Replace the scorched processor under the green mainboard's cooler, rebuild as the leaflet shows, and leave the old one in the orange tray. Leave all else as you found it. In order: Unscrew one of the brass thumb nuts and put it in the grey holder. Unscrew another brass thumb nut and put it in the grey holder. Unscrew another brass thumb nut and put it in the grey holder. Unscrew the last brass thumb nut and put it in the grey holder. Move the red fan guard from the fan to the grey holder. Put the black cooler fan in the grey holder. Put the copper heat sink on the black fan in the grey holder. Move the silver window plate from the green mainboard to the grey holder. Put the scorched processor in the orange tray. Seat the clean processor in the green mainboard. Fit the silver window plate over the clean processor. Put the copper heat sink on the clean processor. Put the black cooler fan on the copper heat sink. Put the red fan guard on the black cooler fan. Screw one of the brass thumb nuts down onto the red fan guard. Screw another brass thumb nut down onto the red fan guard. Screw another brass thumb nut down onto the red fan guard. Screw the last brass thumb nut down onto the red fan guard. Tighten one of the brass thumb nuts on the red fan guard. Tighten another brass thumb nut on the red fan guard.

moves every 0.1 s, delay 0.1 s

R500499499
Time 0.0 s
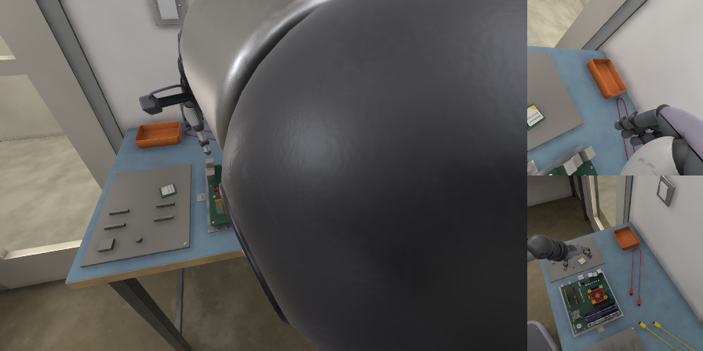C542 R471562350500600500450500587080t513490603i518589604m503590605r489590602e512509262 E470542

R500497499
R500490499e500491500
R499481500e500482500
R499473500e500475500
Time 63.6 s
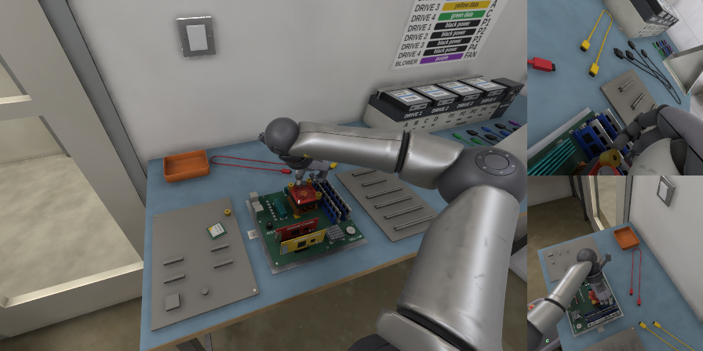C542 R532603358500600498594501534011t514523590i514556592m505536562r491534555e574551306 E470542

R499497498501569499500e435460506
R498497499502569499500e446479507
R497497500502568500500
R497499500501567500500
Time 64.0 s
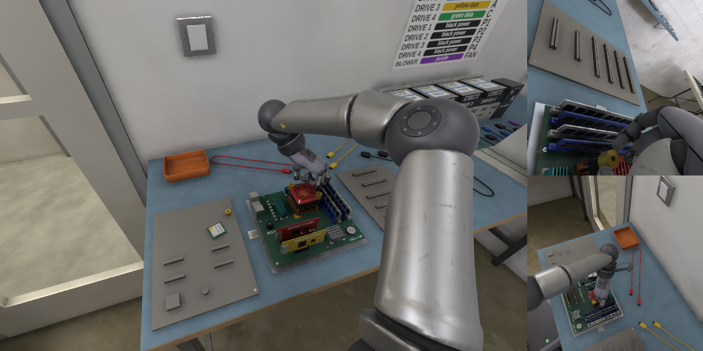C542 R532602358501600500587499451011t514523590i514556592m505536562r491534555e552536310 E470542

R498499500500567501500
R498500500500567500500
R498499500500568500500
R499499499500568500500e531515499
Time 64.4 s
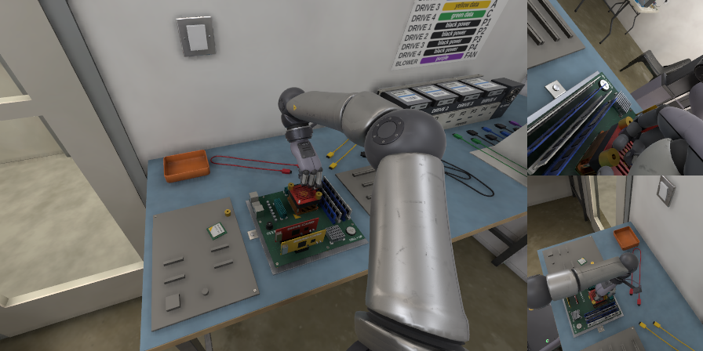C542 R531602359500600501523501403011t514523590i514556592m505536562r491534555e548541314 E470542

R500499500500568500500e547519493
R500499500500568501500e560523485
R500499500500568501500e564524477
R500498500500568501500e563525471
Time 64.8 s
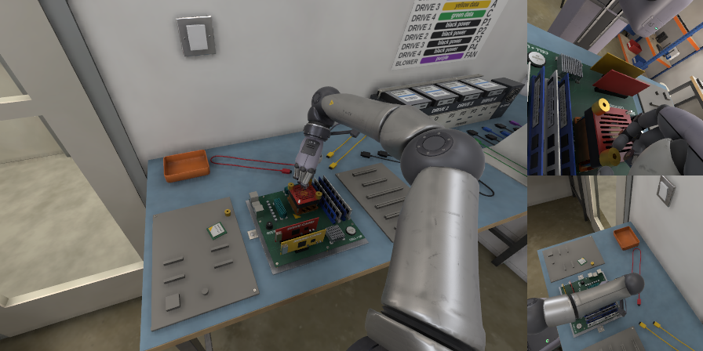C542 R531602359501600500442501418011t514523590i514556592m505536562r491534555e562547312 E470542

R500498499500568500500e562533464
R499499499500568500500e557549463
R498499499500567501500
R499498501500561502500
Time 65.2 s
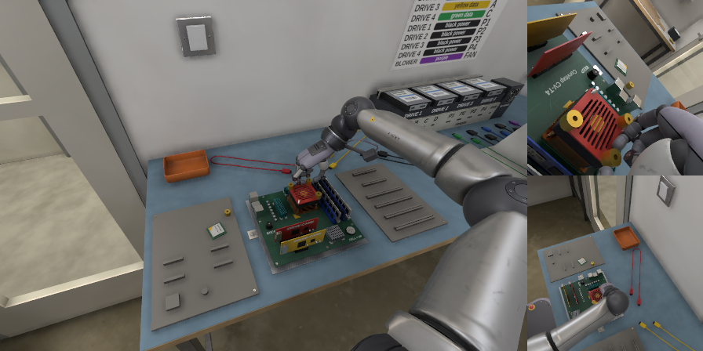C542 R532602359502600500401502488011t514523590i514556592m505536562r491534555e584559301 E470542

R499498501501553502500
R500499501500540501500e511531486
R500499500500528500500
R500500499500515499500
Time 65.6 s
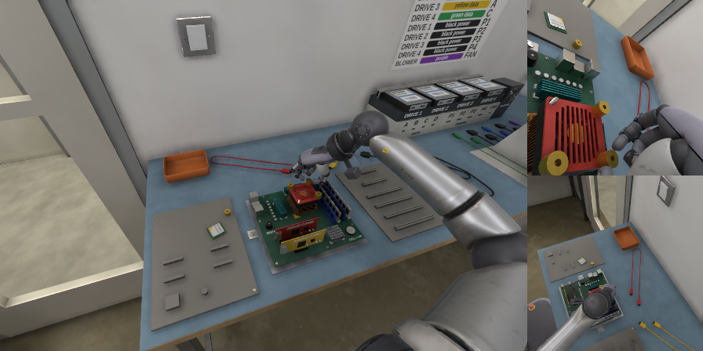C542 R532602360500600500412500547011t514523590i514556592m505536562r491534555e593578292 E470542

R499499499
hold
hold
R499501500t501504500i501496500
Rt501505500i501495500
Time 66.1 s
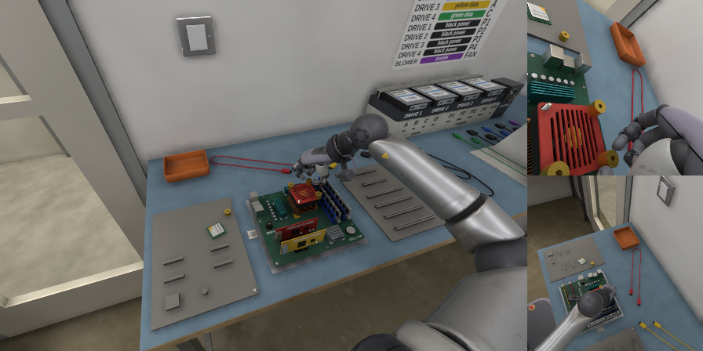C542 R532602360500600500417500555010t514523590i515555592m505536562r491534555e594579291 E470542

R500501500i500495500
R500500499500499500500t500498500i500495500
R499500499i500497500
R499500499499498500500t500501499i501497498m500500499
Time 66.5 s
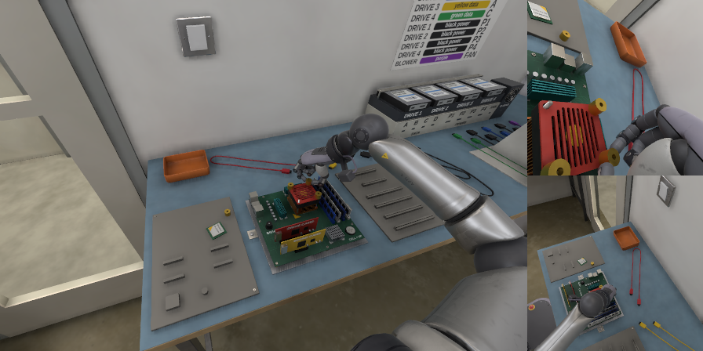C542 R532602360500600500416500554006t514525590i515550592m505536562r491534555e594579291 E470542

R499500499499491500500t500506497i501494496m500500497r500500498
R499500499500482500500
R499499499500469500500t501506498i501493497m500500497r500500497
R499499499500458500500t501506498m500500497
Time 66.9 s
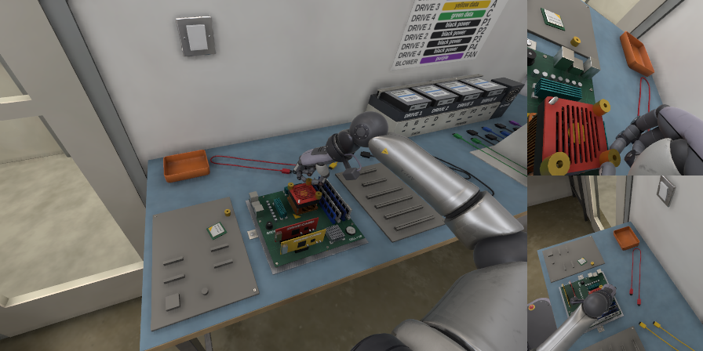C542 R532603360500600500409500542004t514526589i515549591m505536560r491534554e593577292 E470542

R499499499500446500500t501507498i502492497r500500498
R499499498500439500500t501508497i502491495m500500497r500500498
R499499498500434500500r500500498
R499500498500432501500i501490495m500500497r500500498
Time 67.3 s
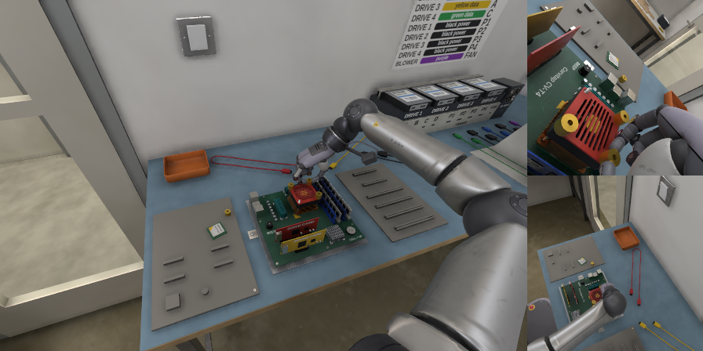C542 R532602359501600500402501478003t514527590i516550592m505536556r492534551e587564299 E470542

R499500498500431501500r500501498
R499500498500431501500m500501498r500501498
R499500498500432500500
R499500498500432500500
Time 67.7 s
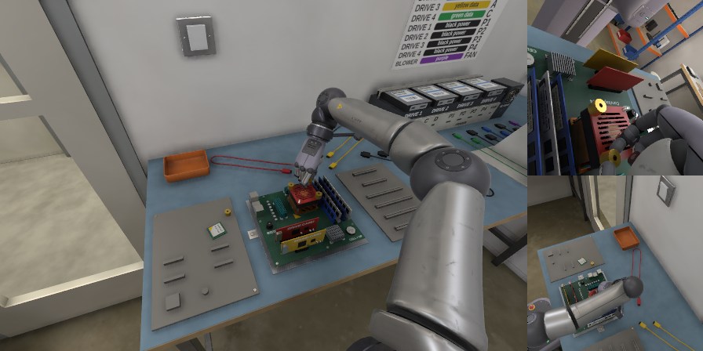C542 R531602359500600500452500412004t515527590i515550592m505537554r491535549e569555312 E470542

R500500498500432499500m500501499r500501499e463481508
R500500498500432499500e468473501
R501499498500432499500e477468494
R502499499500431500500
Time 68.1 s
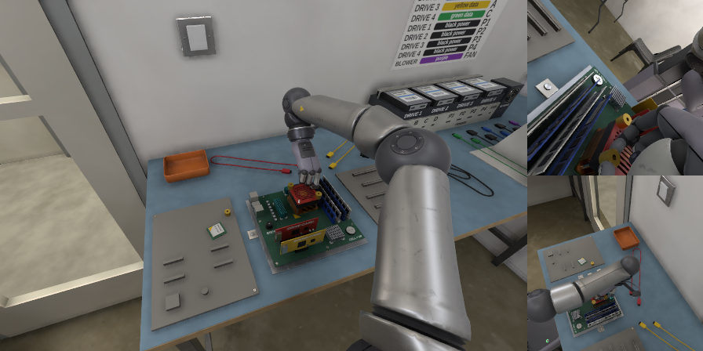C542 R531602358500600500533500405004t515527590i515549591m505538553r491536548e555549316 E470542

R502499500500431500500
R502499500501431500500
R502499500501432500500
R501499501500432500500
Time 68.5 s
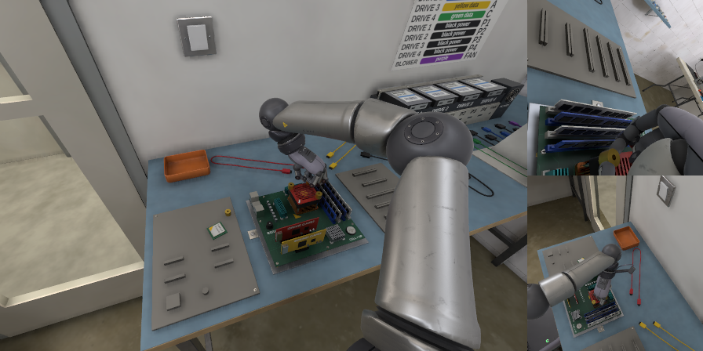C542 R532602358500600500593500462004t515526590i515549592m505538552r491536547e555542312 E470542

R501499501500432500500
R501499501500432500500
R500499501500432500500
R499500501500432500500e558542476
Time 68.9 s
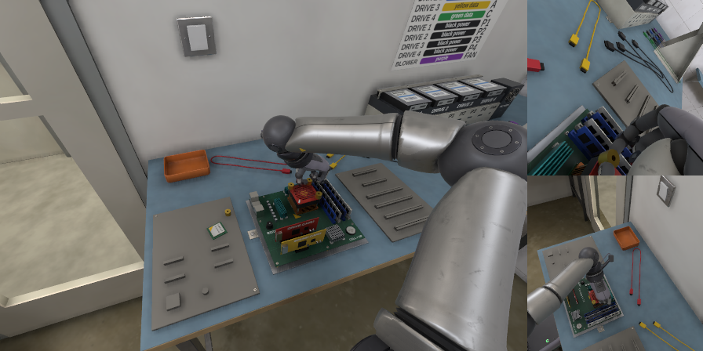C542 R533602359500600500590500544005t515526590i515548591m505538552r491536547e569541305 E470542

R497500501500432500500e558574479
R496500501500432500500
R497500501500432500500
R498499501501434500500e523569476
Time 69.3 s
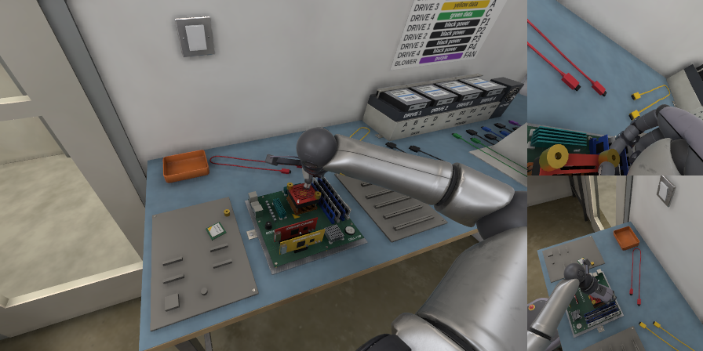C542 R532602359500600499527501596005t515526590i515549592m505538552r491536547e588562297 E470542

R498500500501440500500
R500500500501447500500
R500499500500458500500
R499499500500472500500
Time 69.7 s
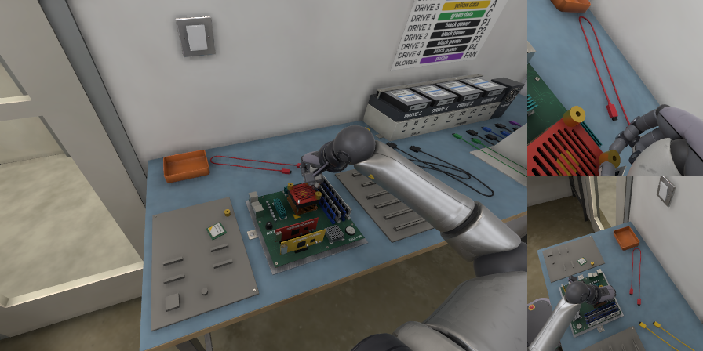C542 R532602360500600500458500591004t515526590i515549592m505538552r491536547e594581290 E470542

R499499500500485500500
hold
hold
hold
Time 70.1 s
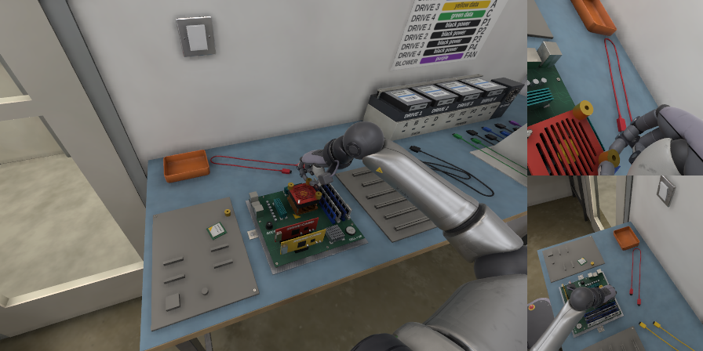C542 R532602360500600500442500581004t515526590i515549592m505538552r491536547e594582289 E470542

Rt499506497i501493496
R500498499500502499500t500502499i501498499
R500498499500509499500t500499500i500501500
R500498499500518500500t500498500i500502500
R500499499500531500500t500496501i500503500
R500499498500542500500t500496501i500504500
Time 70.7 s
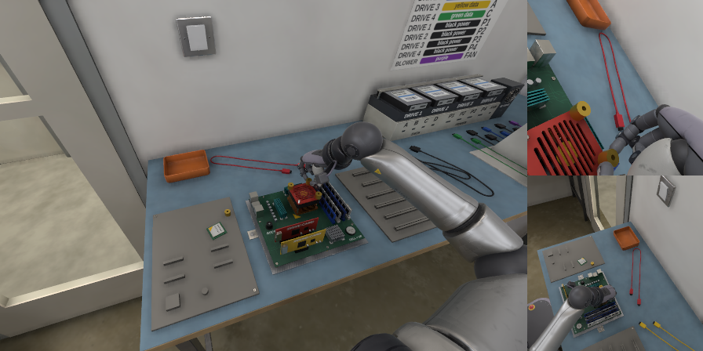C542 R532602360500600500450500586007t515525590i515550592m505538552r491536547e594582289 E470542

R499500498500553500500t500498500
R499500498500561500500t499501499i499503499m500499504r500499503
R499499499500566500500m500498506r500498505
R500499499500568500500t499501500i499501500m500498506r500498505
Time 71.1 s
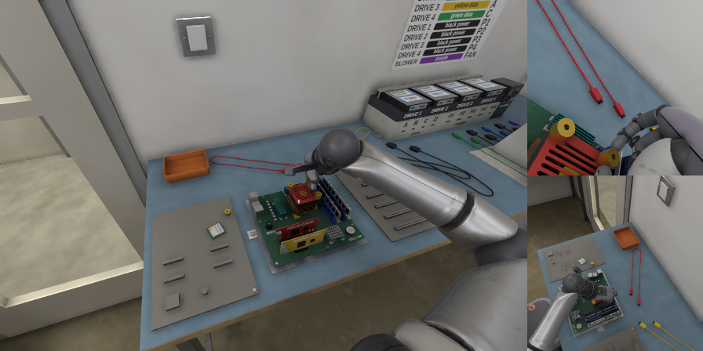C542 R532602359500600499507501600011t515522590i515554592m505538553r491535548e592574294 E470542

R499499499501569500500m500500505r500499505
R498499498501569499500m500500504r500500503e451451529
R497499498500568499500e445449523
R498499498500568499500e440447515
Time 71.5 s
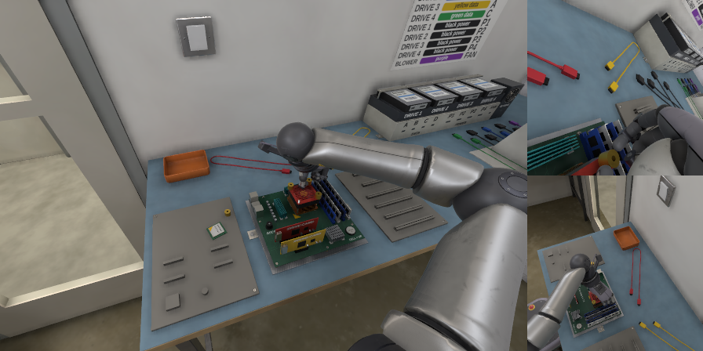C542 R533602359499600499579501561010t514523590i514556592m505536561r492533554e578555304 E470542

R499498498501568499500r500500501e436450509
R499497498501569499500e437462506
R498497499501569499500e446480507
R497498500501568500500
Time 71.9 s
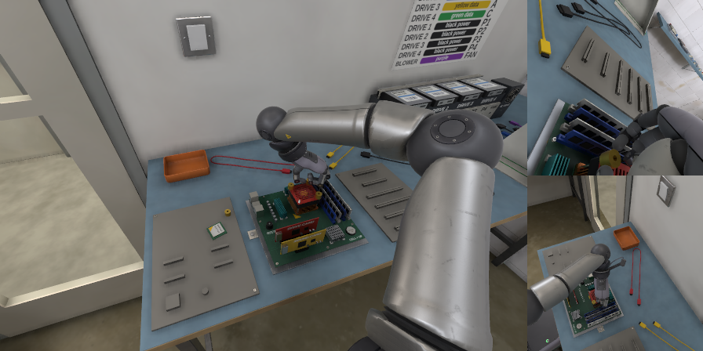C542 R533602358500600499598500481010t514523590i514556592m505536562r492534555e557538309 E470542

R497499500501568500500
R497499499500567500500
R498499499500567500500
R498499499500567500500
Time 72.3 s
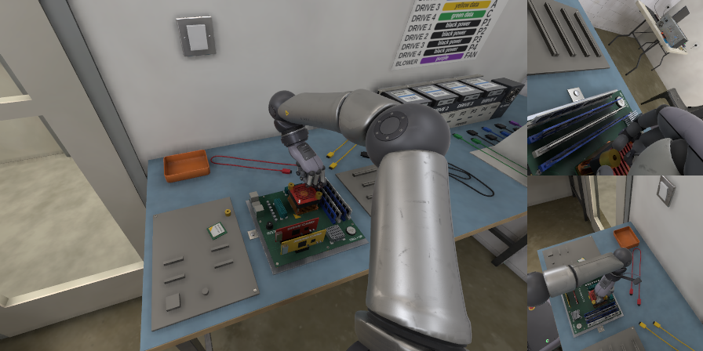C542 R532602358500600500551500414010t514523591i514556592m505536562r492534556e547540313 E470542

R499499500500568500500e531515499
R500499500500568500500e547519493
R500499500500568501500e559522486
R500499500500568501500e565525477
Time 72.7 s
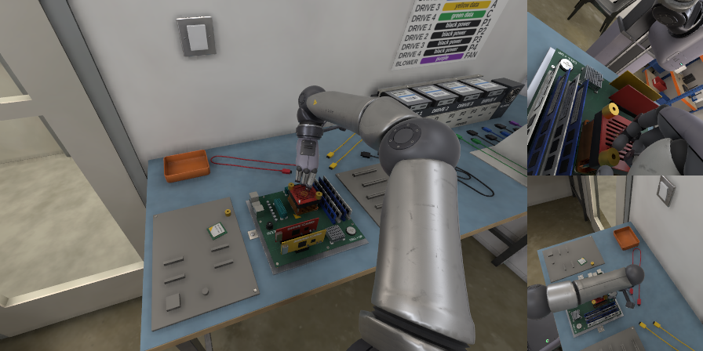C542 R531602359501600500471501404010t514523591i514556592m505536562r492534556e557545313 E470542

R500498500500568500500
R500498500500568500500e562534465
R499499499500568500500e557552465
R498499500500567501500
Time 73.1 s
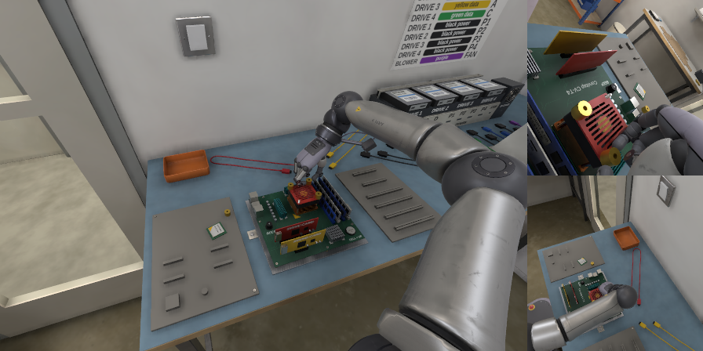C542 R532602359502600500409501458010t514523591i514556592m505536562r492534556e578554304 E470542

R499498501501561501500
R499497500501553501500e520548478
R500498500501540501500
R501499500500528501500
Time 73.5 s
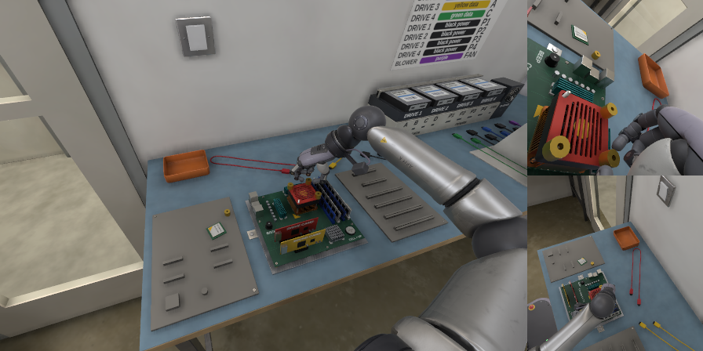C542 R531602360501600500405501532010t514523591i514556592m505536562r492534556e592575294 E470542

R501500500500515500500
hold
hold
hold
